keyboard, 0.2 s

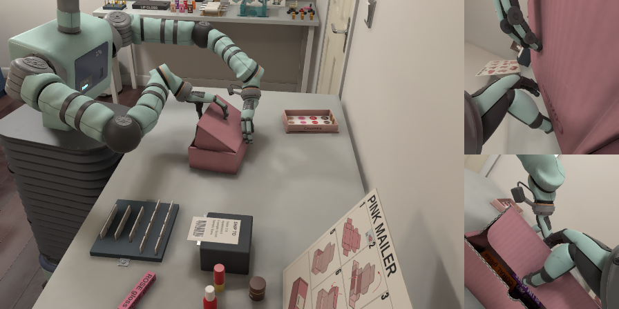R -50 609 1097, 34 94 -2, 94 -34 -9, 63, tips 12 1 105, 18 77 105, 3 76 105. L 67 664 1087, 18 98 -12, 19 8 98, 65, tips 12 0 105, 18 -78 105, 3 -78 105. Base. Camera 726, 1 56 83, 100 -1 0

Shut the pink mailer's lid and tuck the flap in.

R> a4 f10 w1 x14 index 0 -3 0 middle 0 -1 0 L> z7 thumb 1 3 -1 index 0 -3 0 middle 0 -1 0
